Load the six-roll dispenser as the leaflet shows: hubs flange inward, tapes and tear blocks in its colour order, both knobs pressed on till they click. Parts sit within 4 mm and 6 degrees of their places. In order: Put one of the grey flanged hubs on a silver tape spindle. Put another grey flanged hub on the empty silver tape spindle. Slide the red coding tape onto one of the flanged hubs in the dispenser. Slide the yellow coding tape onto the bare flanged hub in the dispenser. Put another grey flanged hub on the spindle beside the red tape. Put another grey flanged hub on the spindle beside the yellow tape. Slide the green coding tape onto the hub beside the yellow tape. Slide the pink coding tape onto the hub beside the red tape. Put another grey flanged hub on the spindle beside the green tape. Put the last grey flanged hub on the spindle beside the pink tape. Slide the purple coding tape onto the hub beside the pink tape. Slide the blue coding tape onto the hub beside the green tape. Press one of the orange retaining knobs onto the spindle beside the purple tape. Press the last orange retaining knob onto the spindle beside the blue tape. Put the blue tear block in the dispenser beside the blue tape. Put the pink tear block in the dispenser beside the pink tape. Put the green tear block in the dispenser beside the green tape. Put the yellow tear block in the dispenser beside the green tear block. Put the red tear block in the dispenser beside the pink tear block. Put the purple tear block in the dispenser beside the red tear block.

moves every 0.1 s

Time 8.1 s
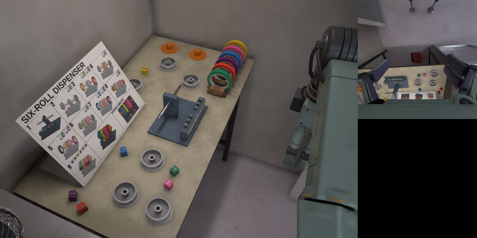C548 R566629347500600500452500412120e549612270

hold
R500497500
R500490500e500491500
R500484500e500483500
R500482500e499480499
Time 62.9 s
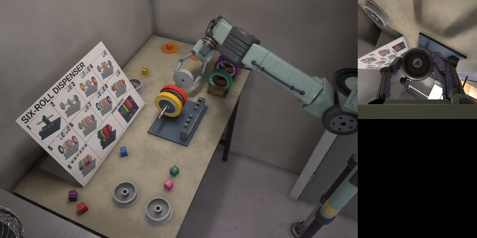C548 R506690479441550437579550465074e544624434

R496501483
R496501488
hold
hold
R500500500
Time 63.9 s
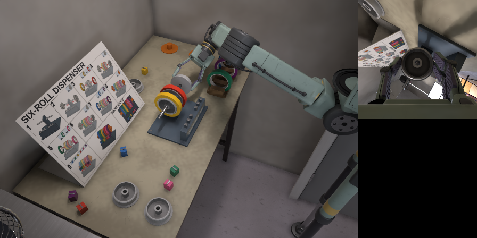C548 R504690472440548436578551464074e543623429

R496501490
R496500491
R497500495
hold
R500500500
hold
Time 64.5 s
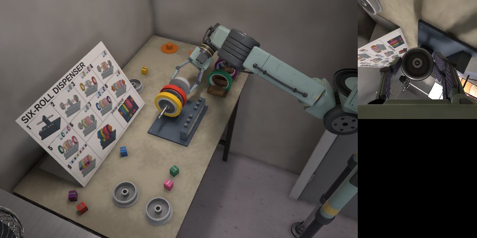C548 R503690469440548436578551464074e542622426

R499500498
R496500490
R492500481
R491500479
R492500483
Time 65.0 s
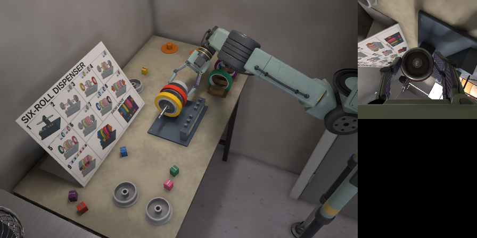C548 R500690462440548436578551464074e541620421

R494500488
R496500490500500500516
R498500495
hold
hold
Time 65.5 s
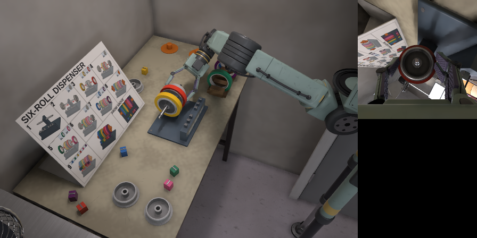C548 R498690458440548437578551464088e541619417

hold
hold
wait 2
R508493508
R514485514501499500500
R513479510504498500500
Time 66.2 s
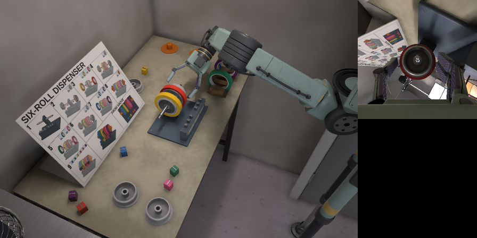C548 R501687461440549437578551465091e542618419

R505476497508496500500
R498470485512494499500
R495466479515493499500e504482457
R492466473517492499500e501489448
R490472469517492499505e499497446
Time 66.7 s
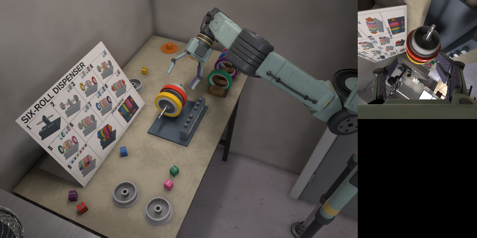C548 R501672454447563444582556485091e544609402

R486479464517491500500e497507442
R484487460517491500500e500511441
R481494456517491501500
R479499453517491501500e508516440
R479502453517491501500e506527442
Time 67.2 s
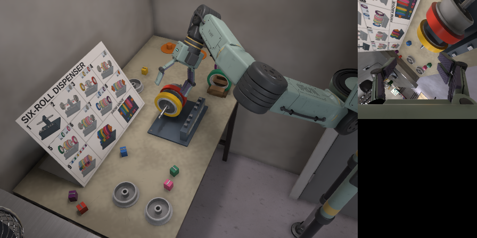C548 R492665433454579459581556517096e546614371

R479503453517492501500e511526445
R479503452517492501500
R480502453517492501500
R479502453517491501500
R479502454517491501500
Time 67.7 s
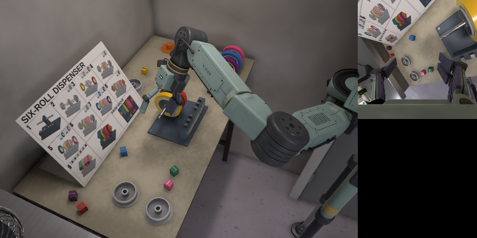C548 R481666408458588479575547546096e554626345

R479503453517492501500
R479503453517492501500
R479504453517491502500
R478506454517491502500
R479513457517492502500
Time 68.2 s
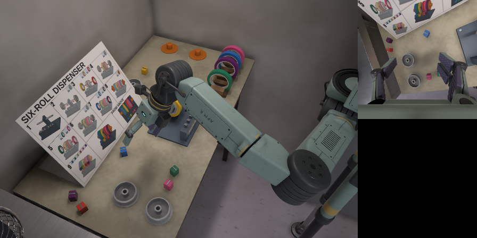C548 R471668385458591499566532568095e564639330

R479521461517492502500
R480530466516491502500
R481536470516491502500
R482540474516491502500
R484539477515492502500
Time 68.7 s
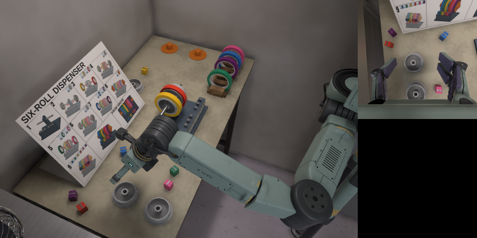C548 R459684365453586521553508585096e569658323

R489536485510494502500
R495529493505497501500
R499517498
hold
hold
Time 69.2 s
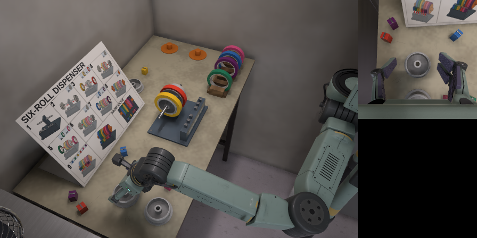C548 R456697361451583527548499588096e571667323

hold
R500512502499500500500
R499524502
R499527502e502517502
R500521500
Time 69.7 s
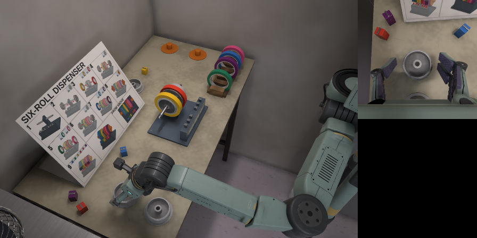C548 R456703361451583526548500588096e572671323

R500512500
R500504500
hold
R500500500500500500460
R500500500500500500460
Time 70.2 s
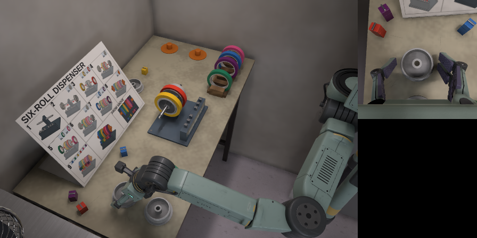C548 R456707361451583526548500588095e572673323

R500500500500500500460
R500500500500500500460
R500500500500500500460
R500500500500500500460
R500500500500500500490
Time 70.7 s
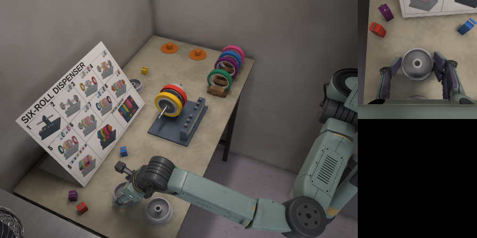C548 R456707361451583526548500588075e572673323

R500500500500500500490
R500498500500500500490
R501488501
R501478502502499499500
R503480506505498496500
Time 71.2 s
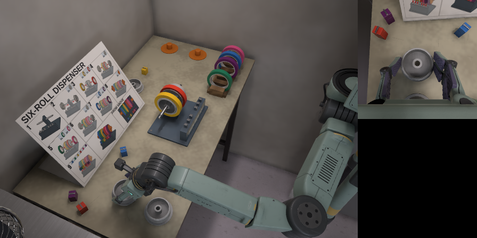C548 R456704362451583527548500588074e572671323

R505490511508497493500
R506495517511496490500
R508496519513495488500
R509495521514495488500
R509496520514495488500
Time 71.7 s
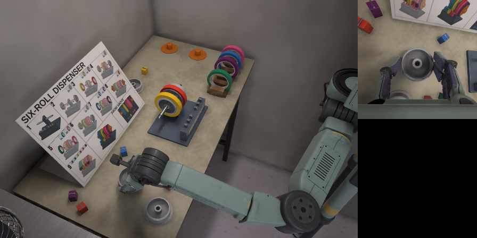C548 R460699370463584540538474589074e568670326

R508496521514495488500
R508496520514495487500
R508497520514495487500
R508497519514495488500
R508496519514494488500
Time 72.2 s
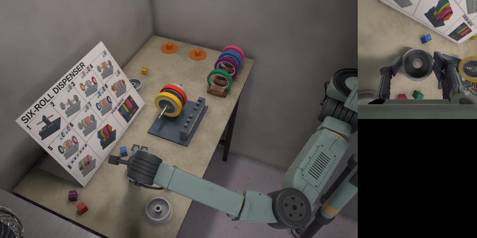C548 R464697381477578559521445581074e564672329

R508495519514494487500
R508496519514495488500
R508496519515495488500
R508495519515495487500
R508495519514495487500
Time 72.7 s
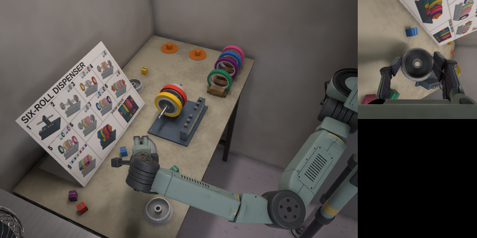C548 R468694391487564576497424564074e563678331

R507496519514495488500
R507496520514494488500
R508495520514494488500
R508495520514495488500
R508495520515495487500
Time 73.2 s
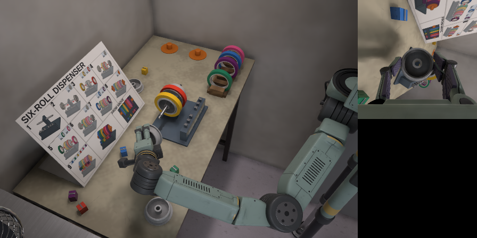C548 R472692401491546588473413542074e565686333

R508495520515495488500
R508495518513495489500
R507496516510496491500
R507499518506498494500
R508501518504499498500
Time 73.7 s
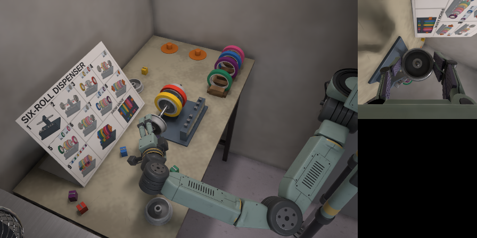C548 R476690410490530595456413522074e568695335

R506501512
hold
hold
hold
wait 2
R502500504499500499500
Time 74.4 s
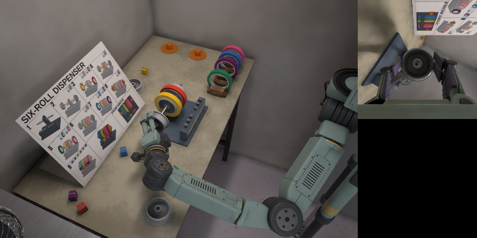C548 R478690414490527596455413520074e569697335

R504501508
R505501511
R505500510
R504500510
R504500509
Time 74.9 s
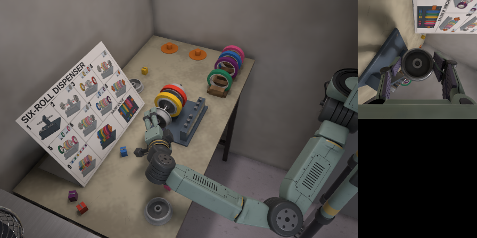C548 R480690419490529595454414521074e569697335

R503500506
hold
hold
R505500510
R509500520
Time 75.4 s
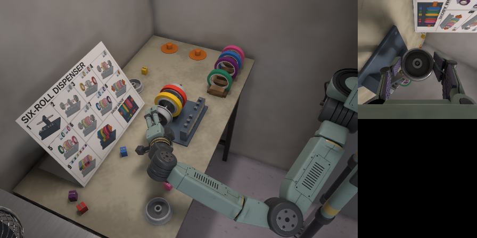C548 R481690422490528595454414521074e570698335

R510500522
R508499517
R506500513
R504500509500500500516
R502500505
